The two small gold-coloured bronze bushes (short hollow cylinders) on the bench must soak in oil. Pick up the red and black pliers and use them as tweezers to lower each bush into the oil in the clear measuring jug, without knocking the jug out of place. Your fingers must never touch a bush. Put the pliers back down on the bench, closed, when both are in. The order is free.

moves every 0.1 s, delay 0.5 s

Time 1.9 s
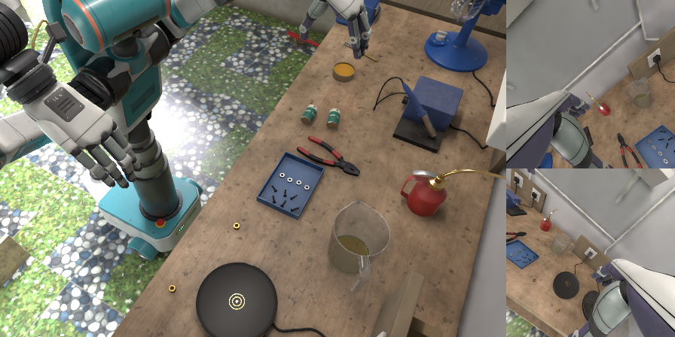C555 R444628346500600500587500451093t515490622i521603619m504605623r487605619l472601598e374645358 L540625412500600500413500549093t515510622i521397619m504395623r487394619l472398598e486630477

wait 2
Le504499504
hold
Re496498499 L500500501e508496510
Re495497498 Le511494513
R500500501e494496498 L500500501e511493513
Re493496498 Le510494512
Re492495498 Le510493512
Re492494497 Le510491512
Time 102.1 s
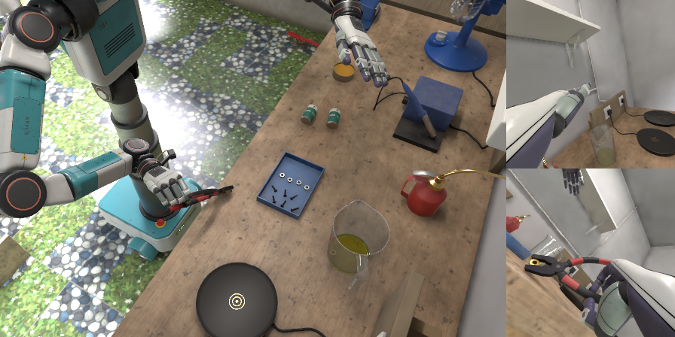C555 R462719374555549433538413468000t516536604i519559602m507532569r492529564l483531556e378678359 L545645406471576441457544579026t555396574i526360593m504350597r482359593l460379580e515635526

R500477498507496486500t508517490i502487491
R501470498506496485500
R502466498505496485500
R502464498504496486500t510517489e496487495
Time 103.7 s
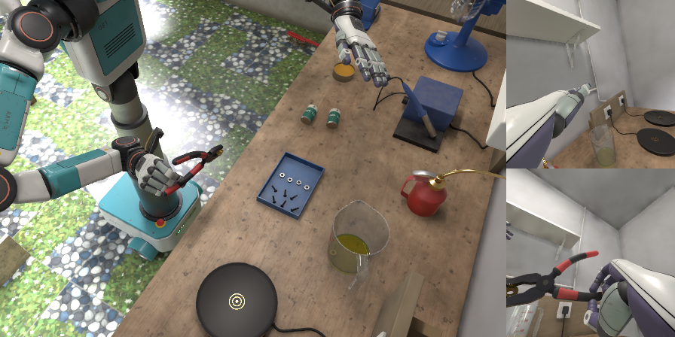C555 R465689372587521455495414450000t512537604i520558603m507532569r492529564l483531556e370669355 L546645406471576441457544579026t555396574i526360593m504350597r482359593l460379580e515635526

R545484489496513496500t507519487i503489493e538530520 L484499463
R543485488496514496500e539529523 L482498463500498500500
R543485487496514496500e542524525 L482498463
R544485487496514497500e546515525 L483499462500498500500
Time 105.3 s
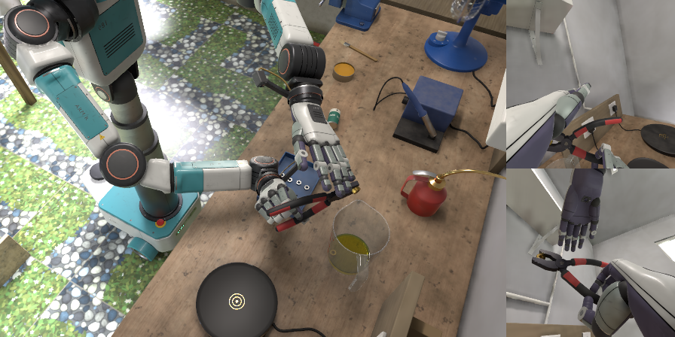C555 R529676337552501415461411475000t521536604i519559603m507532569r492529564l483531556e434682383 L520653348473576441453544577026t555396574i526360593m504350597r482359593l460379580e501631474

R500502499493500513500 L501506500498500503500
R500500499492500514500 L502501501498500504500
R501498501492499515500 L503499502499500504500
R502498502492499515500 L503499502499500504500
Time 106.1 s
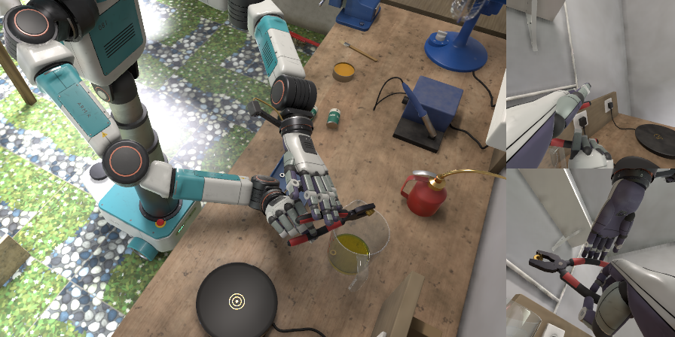C555 R533680334553503415490401490000t520536604i519559603m507532569r492529564l483531556e431681379 L517664344467571438449542575026t555396574i526360593m504350597r482359593l460379580e499641471

R503497500492497514500 L505499500499498504500
R502497500493497512500 L504498500499498503500
R501498500495498508500 L500497500499499503500
R501498501498499504500
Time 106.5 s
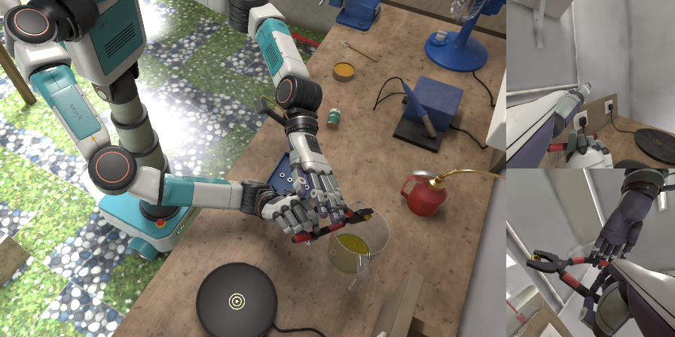C555 R534680334553504415513401504000t519536604i519559603m507532569r492529564l483531556e426679373 L519663344464567435445541573026t555396574i526360593m504350597r482359593l460379580e499644471

L500500500
R501498501t502519486i502489494 L500500500
hold
R500498501500500500500
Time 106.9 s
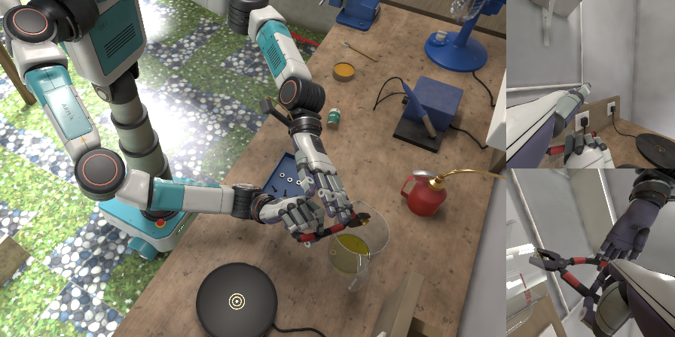C555 R534679333556505417530406515000t520536604i519559603m507532569r492529564l483531556e422675368 L521663344462564433441539571026t555396574i526360593m504350597r482359593l460378579e499645470

L499500501
R501498500498499503500 L502499500499499502500
R503497499497497507500 L504498500497497505500l501501501
R505497499495495510500 L507498500496496508500l501501501
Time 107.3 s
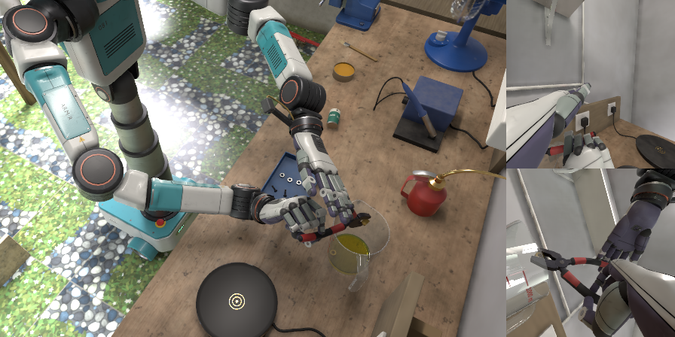C555 R535679334556505417531406515000t520536604i519559603m507532569r492529564l483531556e422675368 L521663344462564433441539571026t555396574i526360593m504350597r482359593l460378579e499645470

R507497499493494512500 L511498501496495509500l501502501
R509498499493493513500 L512498501495494510500
R509498500493493514500 L513498501494494511500l501503503
R509499501492493514500 L514500503494494511500l501503504
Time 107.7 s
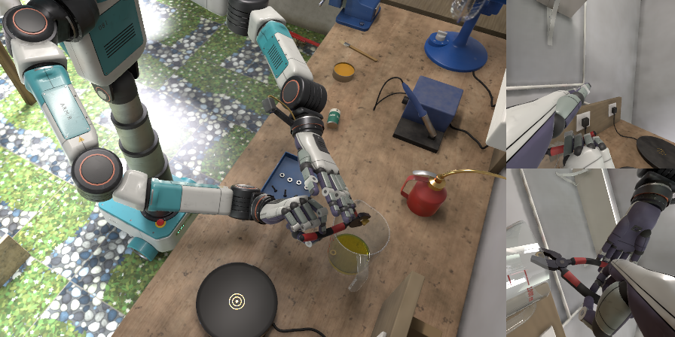C555 R536679334558506418536409519000t520537604i519559603m507532569r492529564l483531556e421673367 L523662344461561431438538568026t555396574i526360593m504350597r482359593l460378579e499645470

R511500501492493513500 L514502504493494511500l501503504
R511501502492493512500 L515503505492493512500
R511501502492493513500 L514503505492493512500l501503504
R510501503491493513500e506484498 L513504506492493511500
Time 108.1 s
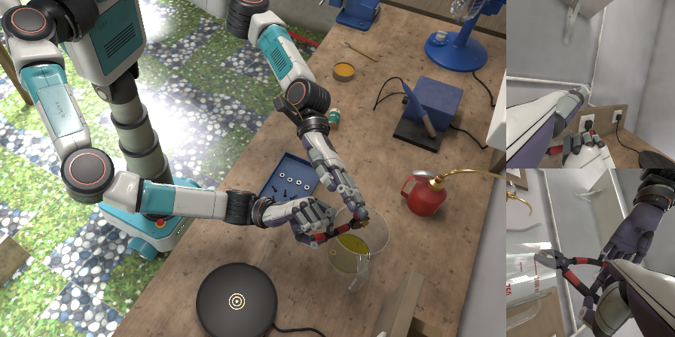C555 R540679333564509424551420533000t520537604i519559603m507532569r492529564l483531556e419668363 L529661344459550423427533560026t555396574i526360593m504350597r482358592l460379579e498649470

R510503504491493512500e508484499 L512506507491493511500
R511506504491493512500 L513510507491494512500l500502502
R511508503491493512500 L512511506490494512500
R509507503491493511500 L509510507490494510500
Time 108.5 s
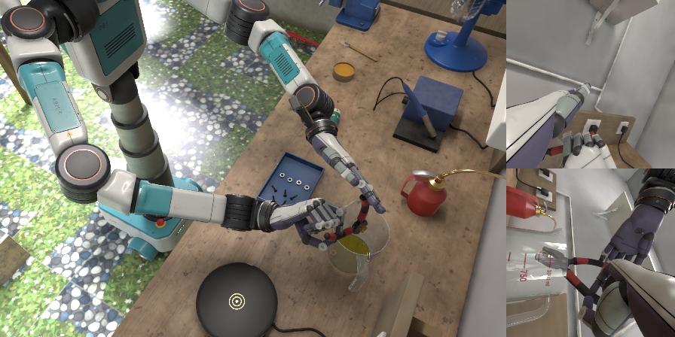C555 R545680334569512429559434547000t521537604i519559603m507532569r492529564l483531556e419664362 L535662346461536415417526550026t555396574i526360593m504350597r482359593l460380580e498653471

R508506504492494509500 L508510508491494509500l501501502e492519501
R507505505493495507500t500519486i502488494 L507508507493495508500e493515500
R506506506494496506500 L506507507494496506500e492516500
R505505504496497505500 L504507506495497505500l502503504
